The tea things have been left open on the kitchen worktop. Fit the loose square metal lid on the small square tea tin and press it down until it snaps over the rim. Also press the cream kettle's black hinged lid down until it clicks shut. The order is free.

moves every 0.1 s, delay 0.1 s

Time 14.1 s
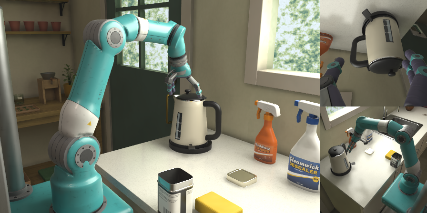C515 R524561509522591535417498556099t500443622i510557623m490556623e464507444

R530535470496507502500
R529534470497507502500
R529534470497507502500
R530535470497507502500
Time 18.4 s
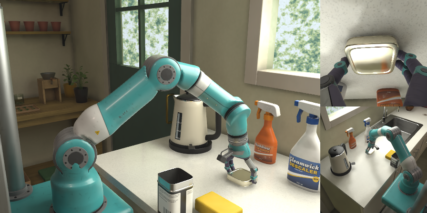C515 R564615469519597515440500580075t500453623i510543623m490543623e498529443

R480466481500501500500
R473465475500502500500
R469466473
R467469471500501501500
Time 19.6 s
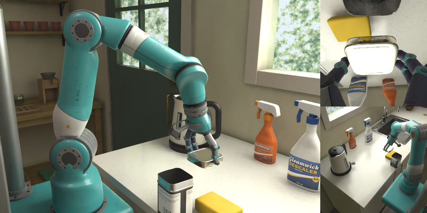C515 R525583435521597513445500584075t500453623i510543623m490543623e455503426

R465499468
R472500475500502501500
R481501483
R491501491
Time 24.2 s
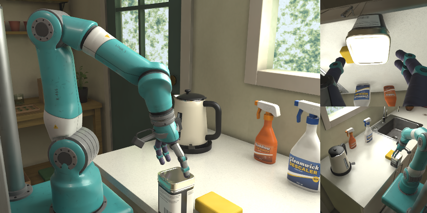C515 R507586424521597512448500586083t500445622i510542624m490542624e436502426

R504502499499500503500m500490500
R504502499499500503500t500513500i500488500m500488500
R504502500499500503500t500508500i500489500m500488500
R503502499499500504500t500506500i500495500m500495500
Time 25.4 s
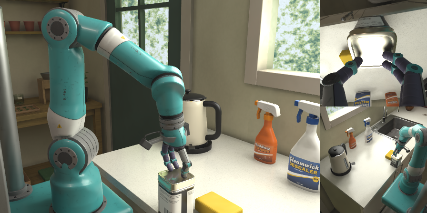C515 R509589424513599510448498586031t500475621i510521621m490520623e445501425

R501514501500500501500
Rt500500502i500505503
hold
Rt500500501i500502502m500499499
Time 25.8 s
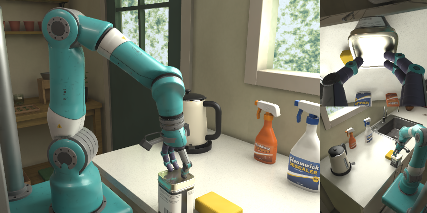C515 R510589423513599509448499586032t500476621i510523621m490523623e445502425

R500510502t500501501i500501502m500498500
R500492501t500492504i500508505m500507503
R498471500t500474505i500524506m500526504
R489454500t500464501i500536501m500538500
R478450500t500470498i500529498
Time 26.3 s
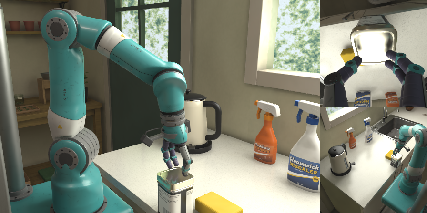C515 R510585424512599510448498586047t500469625i510531625m490530626e443502425

R477458500i500520496m500520496
R482468500t500490497
R489480500i500505499
R494489500t500497499
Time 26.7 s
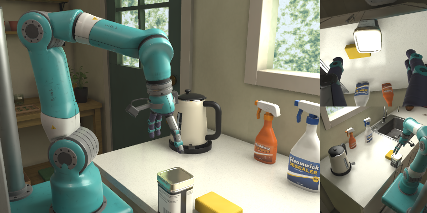C515 R501567424513599510448498586106t500439623i510560624m490561624e429503427

R497496500
R499499500
hold
hold
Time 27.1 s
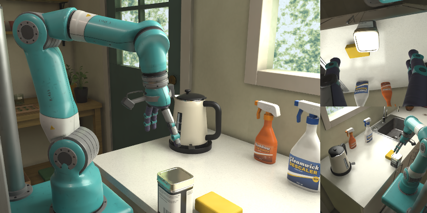C515 R499564424512599510448498586106t500436622i510563623m490562623e427503427

hold
hold
hold
hold
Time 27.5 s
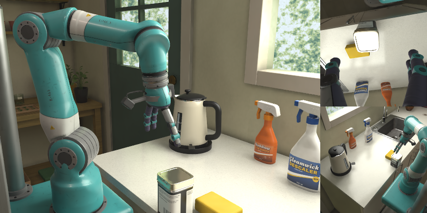C515 R499564424512599510448497586106t500436622i510563623m490562623e428503427

hold
hold
hold
hold
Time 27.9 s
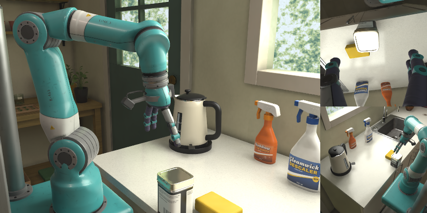C515 R499564424512599510448497586106t500436622i510563623m490562623e428503427

done
